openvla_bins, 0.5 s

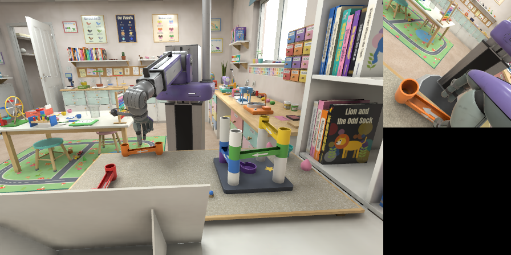R -223 54 877, 2 95 30, -8 -30 95, 39, tips 15 20 122, 24 74 123, 6 74 123, -9 31 78, -18 32 70. Base. Camera 415, -2 -95 -30

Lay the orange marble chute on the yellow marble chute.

128 159 138 128 128 128 79 128 131 128 128 123 128 129 125 128 128 128 128 128 128 128 128 128 128
